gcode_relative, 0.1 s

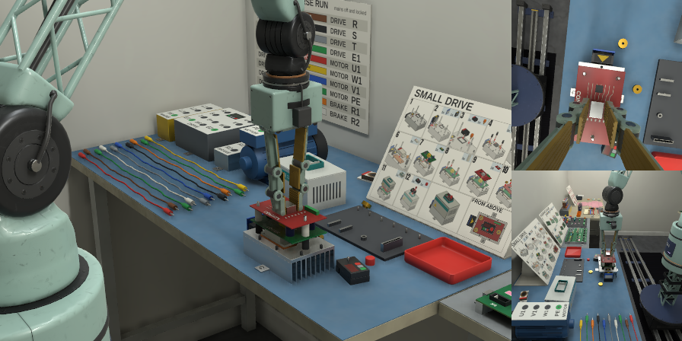R 643 197 137, 0 0 -100, 100 -2 0, 30. Base. Camera -235 -977 734, 53 78 -34, 82 -57 -3

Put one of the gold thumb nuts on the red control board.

G91 G1 X-0.1 Y0.0 Z2.9
